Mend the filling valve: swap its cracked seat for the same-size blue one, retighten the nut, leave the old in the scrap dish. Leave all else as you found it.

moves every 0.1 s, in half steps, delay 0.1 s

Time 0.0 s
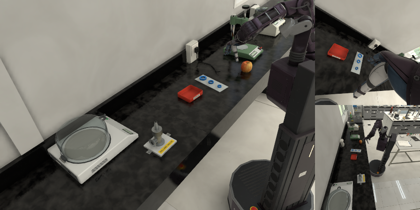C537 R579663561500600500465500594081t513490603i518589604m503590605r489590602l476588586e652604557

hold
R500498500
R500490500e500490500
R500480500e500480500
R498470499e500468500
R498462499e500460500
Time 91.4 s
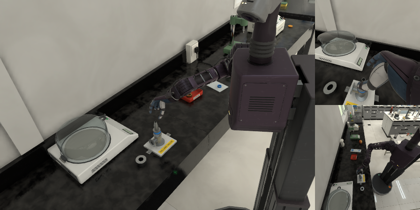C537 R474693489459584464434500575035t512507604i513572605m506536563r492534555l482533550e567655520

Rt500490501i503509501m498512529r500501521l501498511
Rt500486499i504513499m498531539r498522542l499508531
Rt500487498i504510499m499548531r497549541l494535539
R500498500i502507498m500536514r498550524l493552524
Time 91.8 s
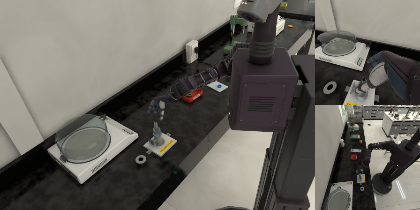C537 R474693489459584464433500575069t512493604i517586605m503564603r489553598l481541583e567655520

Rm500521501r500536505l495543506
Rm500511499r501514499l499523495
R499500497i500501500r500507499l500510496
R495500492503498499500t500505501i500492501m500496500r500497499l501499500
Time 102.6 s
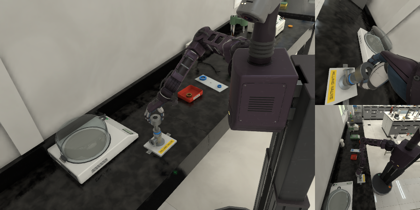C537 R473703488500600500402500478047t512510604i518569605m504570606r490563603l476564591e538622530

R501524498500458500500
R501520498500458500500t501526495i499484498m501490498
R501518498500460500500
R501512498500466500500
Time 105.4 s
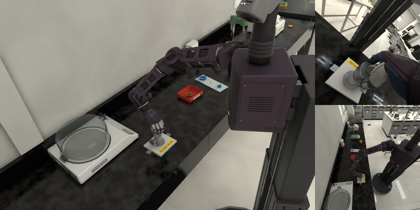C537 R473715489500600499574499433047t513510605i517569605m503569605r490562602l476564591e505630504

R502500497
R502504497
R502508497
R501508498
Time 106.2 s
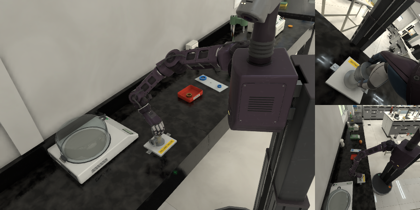C537 R473718489500600499574499433047t513510604i517569605m504569605r490562602l476564591e504633503

hold
hold
hold
hold
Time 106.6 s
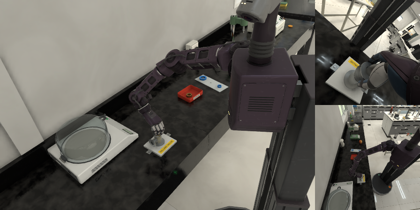C537 R473718489500600499574499433047t513510604i517569605m504569605r490562602l476564591e504632503

hold
R503498499500528500500t500529494i499482498m500489498
R504498498500560500500
R504498498500592500500
R504498498500610500500
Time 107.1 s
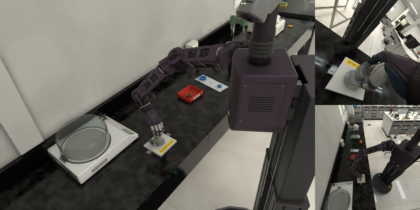C537 R474718489500600500548500412047t511510605i517569606m503569605r490563602l476564591e510631509

R502498497500620500500
R502498497500624500500t504530493
R502500497500624500500
R500500496499624502500
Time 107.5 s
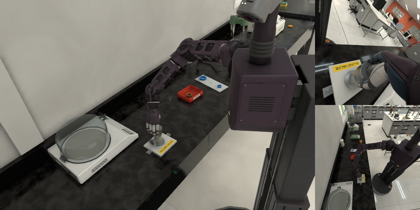C537 R474718489500600500469500405047t511510605i517569606m503569605r490563602l476564591e523627522

R502498494499624502500
R500498493499624502500e487454501
R499498494499622502500e484478495
R498498496500624500500e503514499
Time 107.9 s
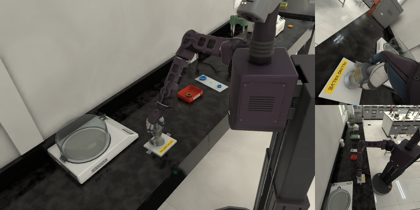C537 R473718488499600499409498459047t511509605i517568606m503569605r490562602l476564591e524620524

R501500498501624498500t504530493i500485497
R501500498501624498500
R501500498501622498500t504529494m501490498
R499500497501620498500e461546461
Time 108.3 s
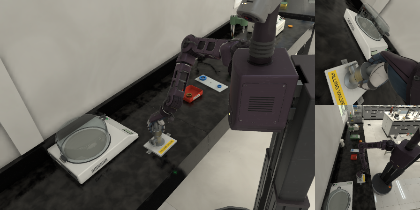C537 R473718489499600500408500540047t512509605i518568605m504569605r490562602l476564591e522628521

R500500496501606498500t503527495
R500500496500586500500
R502500497500552500500e477518473
hold
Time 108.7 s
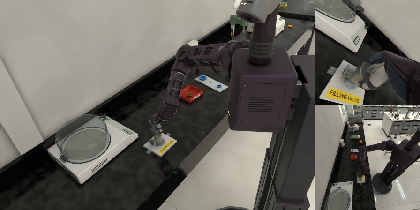C537 R473718489500600500445500584047t513509605i518568605m504569605r490562602l476564591e516634515

hold
Rt502528494
R502498497500500500500t503529494
R500500496t501515498i499492499m500495499r500499500
R500500496500502500500t500499500i500499500m500499500r500499500
Rt500498500i500502500m500502500r500502500l500502500
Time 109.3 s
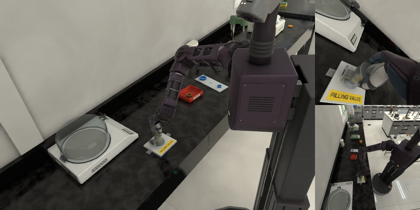C537 R473718489500600500447500585048t512509605i518569605m504570605r490562602l476564591e516634514

Rt500496500i500504500m500504500r500504500l500505500
R502500497500488500500t500492500i500508500m500508500r501509501l500511500
R502500497500466500500t500494500r500511500l500511500
R501498498500436500500t500497500i500502500m500502500r500510500l501506500
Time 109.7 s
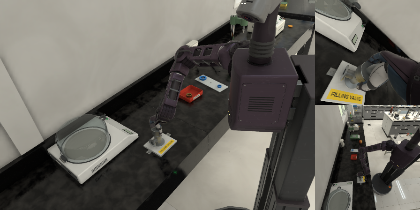C537 R473718488500600500440500580062t512502605i518577605m504577606r490571603l476575591e517634515

R500498500500406500500t500501500r499505499
R503498499500386500500m499498500l501501500e568482550
R503498499500378500500
R503498499499376502500
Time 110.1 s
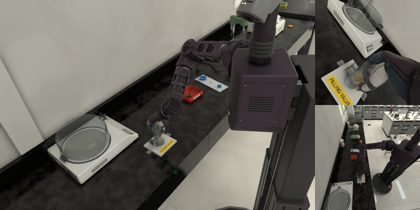C537 R473718488501600500402501522061t512503605i518576605m503576606r489576602l477576591e527629523

R501498498499376502500
R501498498499376502500
R501498498499376502500
R500496500499376502500
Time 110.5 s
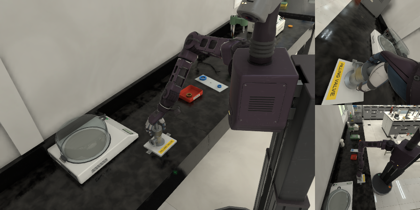C537 R473718488499600500418500443061t512503605i518576605m503576606r489576602l477576591e526622524

R500496500500376500500e454498471
R500496500501376498500e464530470
R505502503502378497500e466548464
R504500505501378498500t500509500i499495500m500495500r500495500l499495501e455550452
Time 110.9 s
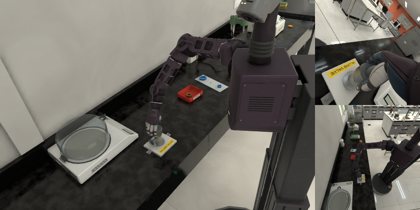C537 R473718488499600500487499401061t512503605i518576605m503576606r489576602l477576591e518625518

R501500503501378498500l499495501
R500500500501382498500t500503500i500495500m500495500r500495500l500496500
R498498496500392500500t500497500i500495500m500495500r500495500l500500499
R500498496500420500500i500495500m501500500l500502498
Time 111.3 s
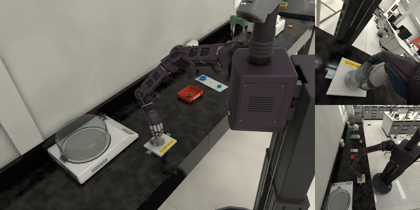C537 R474718489500600499561499421051t513507605i518570605m503570606r489570602l478568593e507632506

R499498497502458501500t500514499i500494500m501498499r500496500l499499498
R501498498502504501500t502529495i500488499m500494499
R501498498500542500500t503539489i500482497m500490498
R502498497500576500500t503536490i499481497
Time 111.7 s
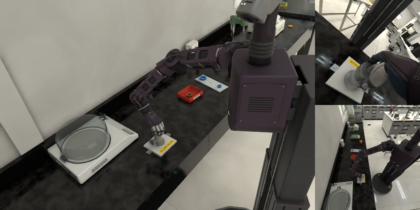C537 R473718489500600499566500425047t512510605i518569606m503570605r489566602l477567592e506632505

R503498495500602500500t503533491i499480496m500488498r500497500l500498500
R502498494500616500500t503527494i499484498m500489498
R502498494500624500500t503521496i499487498m501492499
R499498494500624500500t503515498i499491499m501494499
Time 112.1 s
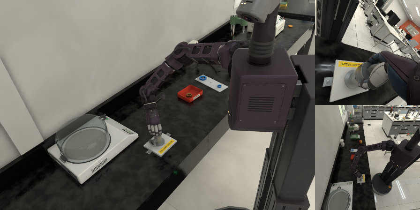C537 R474718489500600500500500400047t512510605i518569605m503570605r489564602l477565592e518629518

R499498494500624500500t502511499i499493500m501495500
R500498496499624502500t501508499i499494499m500496499
R499498494499624502500i499493499m500495499
R498496496498626503500t501514498i499491499m500494499e498474503
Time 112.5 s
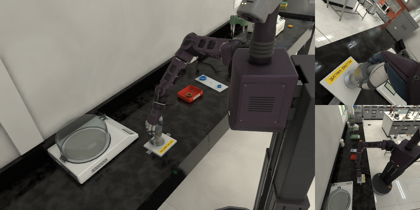C537 R473718488500600500426500432048t512508604i518569605m503569605r489563602l477565592e525622524

R497496498499626502500t502521497i499489499m500493499e508506503
R500498500501624498500t503524496
R502498501501624498500t503524497m500495499
R502498501501622498500t502521497
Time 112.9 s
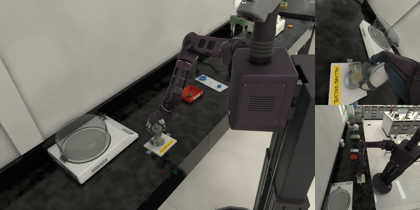C537 R473718489499600500400499509047t513509604i518569605m503569605r489563602l477565592e525626523

R500498500501624498500t501519498e463544465
R500498500501614498500t500517498
R501498498502598501500t500516498i499490499e459532460
R503498499502570501500m501495499
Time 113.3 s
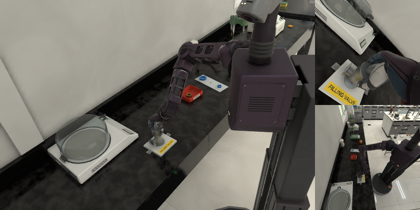C537 R473718489500600500434500575047t513509605i518569605m503569605r489563602l477565592e518634516

R504498498501536498500t500517498
hold
hold
Rt500518497i499489498m500494499
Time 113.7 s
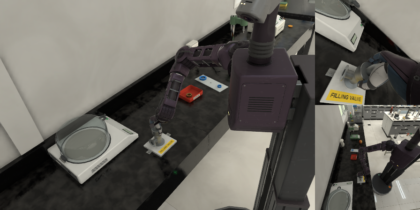C537 R473718489500600500447500585047t513509604i518569605m503569605r489563602l477565592e516635514

Rt500514498i499491499m500495499
R503498499500500500500t500505500i500497500m500498500
R503498499500498500500t500499500i500501500m500501500r500501500l500501500
R503498499500478500500t500497500i500503500m500503500r500504500l500504500
R502498497500452500500t500495500i500505500m500505500r500506500l500506500
R502498497499418502500t499494500i499506500m500506500r500511500l500511499
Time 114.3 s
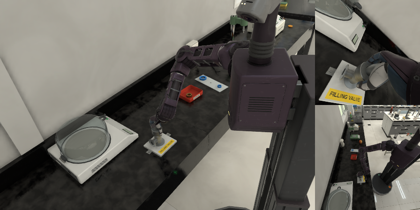C537 R473718489500600500436500577054t513506605i518572605m503572605r489567602l477569592e518634516

R502498497499394502500t499496500i500504500m500503500
R502498497500378500500t499499500i500501500
R502498497500376500500e536458533
R502500497500374500500t500501500
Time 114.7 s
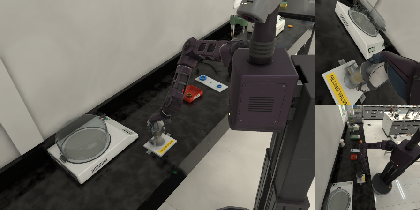C537 R473718489500600500401500512061t512502605i518576605m503576605r489575602l477577591e527627524

R501498498499376502500l500499500
R501498498499376502500
R503498499500376500500l500499501
R501498498500376500500e462504478
